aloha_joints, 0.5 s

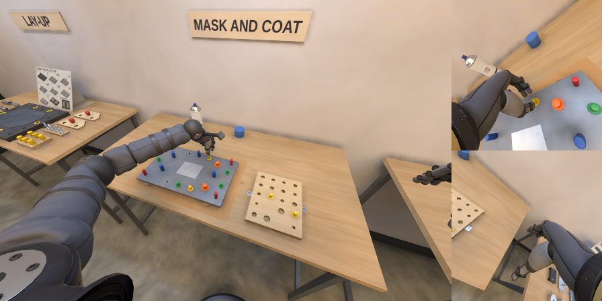R joints 94 86 -74 123 -101 76 -142, 461 -370 278, 0 0 -100, 100 0 0, 96, tips 15 -12 123, 21 106 124, 4 106 125, -13 107 122, -28 104 102. L joints 62 46 -65 86 46 -64 45, 659 279 81, 1 -1 -100, -100 -7 -1, 19, tips 15 -30 125, 23 -64 125, 6 -63 125, -10 -40 60, -22 -40 54. Torso joints 736. Base. Head 18 41. Camera 131 26 595, 71 23 -66, 31 -95 0
[1.080, 0.806, -1.134, 1.500, 0.797, -1.112, 0.778, 0.20, 0.015, -0.030, 0.125, 0.023, -0.064, 0.125, 0.006, -0.063, 0.125, -0.010, -0.040, 0.060, -0.022, -0.040, 0.054, 1.634, 1.506, -1.297, 2.144, -1.771, 1.334, -2.485, 1.00, 0.015, -0.012, 0.123, 0.021, 0.106, 0.124, 0.004, 0.106, 0.125, -0.013, 0.107, 0.122, -0.028, 0.104, 0.102, 0.736, 0.000, 0.000, 0.000, 0.311, 0.721]

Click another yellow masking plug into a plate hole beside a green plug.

[1.116, 0.734, -1.182, 1.722, 0.769, -1.246, 0.879, 0.19, 0.015, -0.030, 0.125, 0.023, -0.064, 0.125, 0.006, -0.063, 0.125, -0.010, -0.040, 0.065, -0.022, -0.040, 0.058, 1.633, 1.507, -1.298, 2.145, -1.772, 1.333, -2.484, 1.00, 0.015, -0.012, 0.123, 0.021, 0.106, 0.124, 0.004, 0.106, 0.125, -0.013, 0.107, 0.122, -0.028, 0.104, 0.102, 0.736, 0.000, 0.000, -0.001, 0.311, 0.721]
